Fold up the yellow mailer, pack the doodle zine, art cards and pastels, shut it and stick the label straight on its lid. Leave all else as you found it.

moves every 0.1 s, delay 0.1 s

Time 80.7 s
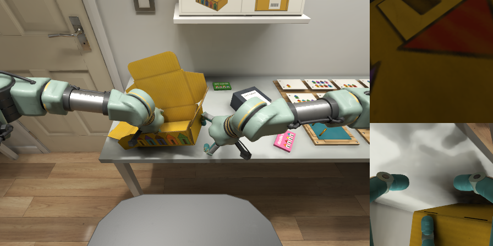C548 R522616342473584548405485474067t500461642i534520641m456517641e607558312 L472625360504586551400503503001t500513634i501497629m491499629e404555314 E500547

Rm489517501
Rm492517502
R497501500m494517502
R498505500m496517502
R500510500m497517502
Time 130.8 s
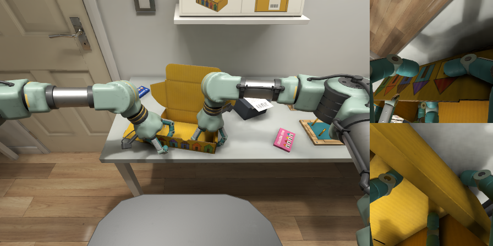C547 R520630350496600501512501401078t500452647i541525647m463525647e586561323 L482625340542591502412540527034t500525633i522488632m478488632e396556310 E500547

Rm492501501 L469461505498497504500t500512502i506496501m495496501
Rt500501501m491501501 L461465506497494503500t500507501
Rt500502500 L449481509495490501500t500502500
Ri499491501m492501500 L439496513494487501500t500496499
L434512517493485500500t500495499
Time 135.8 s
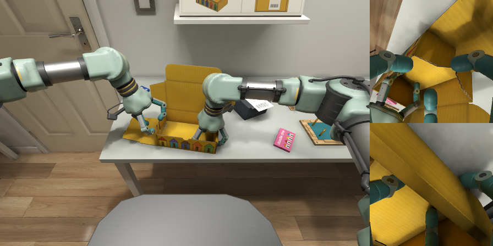C547 R521631351495600502512503401066t500458645i539525644m470518644e587561323 L471613352537593494416536540048t500533634i529484634m475484632e398549310 E500547

L439523532494485501500
L443533530494484501500
L450538525494485502500m499500501
L464531517496489501500e498515498
L479520509
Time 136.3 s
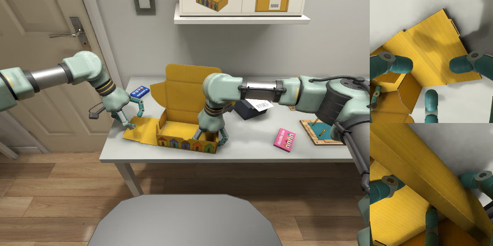C547 R521631351495600502512503401066t500458645i539525644m470518644e587561323 L449623362537593494409538519049t500532633i528484633m472484633e393555306 E500547

L491508504499497501500
L498503501
hold
hold
hold
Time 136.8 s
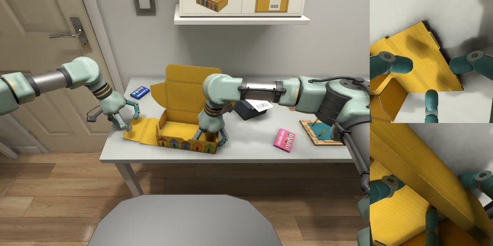C547 R521631351495600502512503401066t500458645i539525644m470518644e587562323 L445627364537593494408537515049t500532633i528484633m472484634e392557306 E500547

hold
L501499501
L502500501
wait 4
L501505499
L502511498500499500500
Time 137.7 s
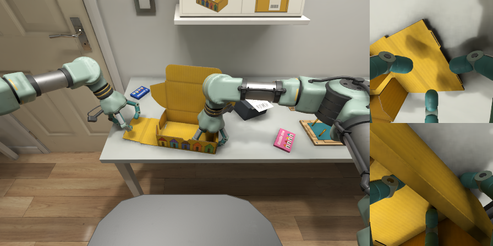C547 R521631351495600502512503401066t500458645i539525644m470518644e587561323 L446627364537593494408537515049t500532633i528484633m472484634e393557307 E500547

L502516496
L503517496
L506513496500499500500
L510508497
L512503497
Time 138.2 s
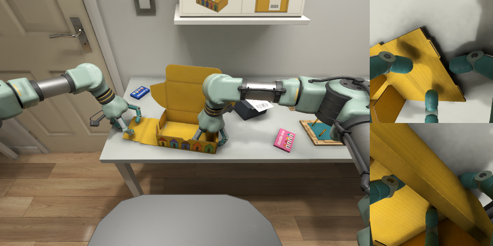C547 R521631351495600502512503401066t500458645i539525644m470518644e587561323 L447631363537593494408537514049t500532633i528484633m472484634e393560306 E500547

L513502497t500500501
L512498497
L512495498
L514491497t500497500
L516489497
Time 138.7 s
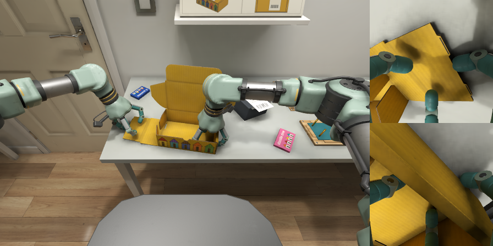C547 R521631351495600502512503401066t500458645i539525644m470518644e588562323 L449631362536593495408536514052t500536634i528484633m472484634e394559307 E500547

L515490497t500493498
L514493498t500490498
Lt500487497
L511498498t500484496
Lt500483495
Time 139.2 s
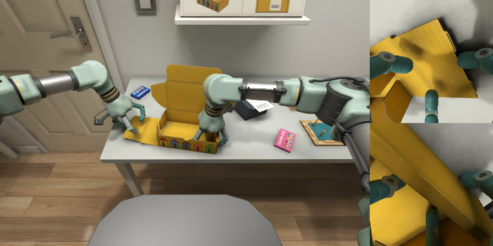C547 R521631351496600502512503401066t500458645i539525644m471518644e588561322 L451629362535593495408536514056t500542636i528484633m472484634e394557307 E500547

Lt500482495
Lt500481495
L511499498t500480494
L508499498t500480495
L506497499t500479495
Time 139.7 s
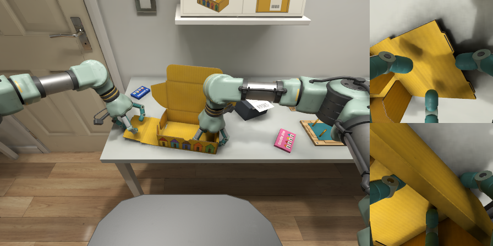C548 R522631351496600502512503401066t500458645i539525644m471518644e589561322 L451628362535594495407535514053t500539635i528484633m472484634e394557307 E500547

L507494499
L507490499t500486496
L513485498t500488496
L517481497t500490496
L516477497t500492497
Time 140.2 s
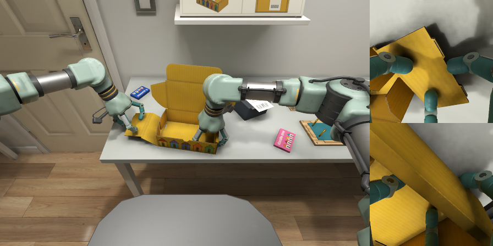C547 R521631351495600502512503401066t500458645i539525644m470518644e588562322 L451626362537593495408537514046t500528634i528483633m472483633e394556307 E500547

L512475498t500493497
L508480498t500495498i501501501
Lt500498499
Lt500503500
Lt500506501
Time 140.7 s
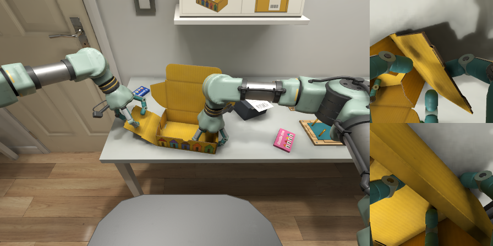C547 R521631351495600502512503401066t500458645i539525644m470518644e587562323 L455618361537593494408537514043t500523632i529484634m472484633e394552307 E500547

Lt500506501
L500499501t500506501i499500500
hold
Lt500503500
Lt500502500
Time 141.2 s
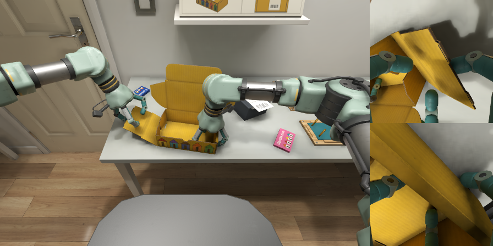C547 R521631351495600502512503401066t500458645i539525644m470518644e587561323 L455618361537593494408537514049t500532633i528484634m472484634e394552308 E500547

hold
L507499499e504495502
L517497497500500501500t500498499i500500499m501500499e509494506
L528490496501500502500t500497499i498501499m503501499e514489509
L536482494501500504500t500495499i494503498m506503498e520483512
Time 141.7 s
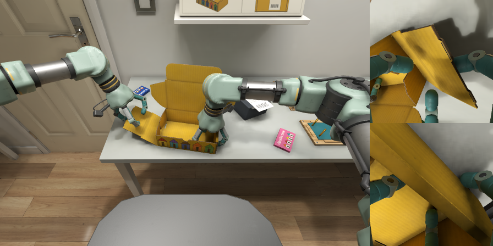C547 R521631351495600502512503401066t500458645i539525644m470518644e588561323 L456617361537593494408537514050t500533633i528484634m472484633e395551308 E500547

L541475493t500492498i490506496m510506496e524477513
L545472492500500504500t500489495i487507493m513508493e528476514
L548474492t500489494i487507492m513508492e530479514
L551479491500500501500t500500501i503498503m497498503e531483514
L552486491500500499500t500504504m492495506
